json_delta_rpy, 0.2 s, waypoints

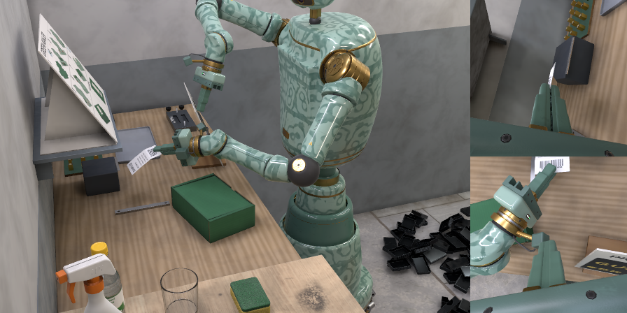R 453 20 273, 36 16 -92, 30 -95 -5, 0. L 605 48 156, 85 -49 -20, -24 -2 -97, 0. Base. Camera 783 1590 917, -24 -86 -46, -96 28 -2

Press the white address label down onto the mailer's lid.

{"right": {"position": {"x": 11.8, "y": 22.8, "z": -7.7}, "rotation": {"roll": 2.3, "pitch": -1.0, "yaw": 4.0}}, "left": {"position": {"x": -39.5, "y": 44.0, "z": -0.8}, "rotation": {"roll": -0.1, "pitch": -1.5, "yaw": 2.5}}, "base": {"forward": 0.0, "left": -0.1, "turn_left": 0.0}}
